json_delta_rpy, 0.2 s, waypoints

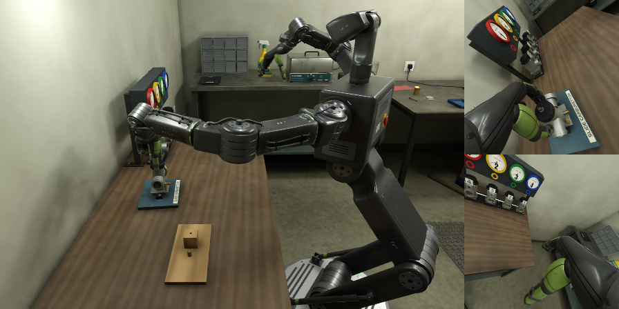R 436 -174 301, 0 0 -100, 100 0 0, 96, tips 15 -12 123, 21 106 124, 4 106 125, -13 107 122, -28 104 102. L 506 473 127, -2 1 -100, -73 68 2, 53, tips 15 -13 124, 24 -81 126, 6 -81 126, -10 -41 62, -21 -39 57. Base. Camera -254 1115 631, 52 -73 -44, -82 -57 -1

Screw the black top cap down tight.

{"right": {"position": {"x": 0.3, "y": -0.2, "z": 0.0}, "rotation": {"roll": 0.1, "pitch": 0.0, "yaw": 0.0}}, "left": {"position": {"x": 0.4, "y": -1.4, "z": 0.6}, "rotation": {"roll": -0.4, "pitch": -0.3, "yaw": 22.5}, "grip": 0.54, "thumb": {"thumb_x": 0.0, "thumb_y": -1.0, "thumb_z": 0.0}, "index": {"index_x": 0.1, "index_y": 1.0, "index_z": 0.0}, "middle": {"middle_x": 0.8, "middle_y": 0.9, "middle_z": 0.0}, "ring": {"ring_x": 0.0, "ring_y": 0.0, "ring_z": 2.0}, "little": {"little_x": 0.0, "little_y": 0.1, "little_z": 1.2}}, "base": {"forward": 0.0, "left": -0.2, "turn_left": 0.0}}
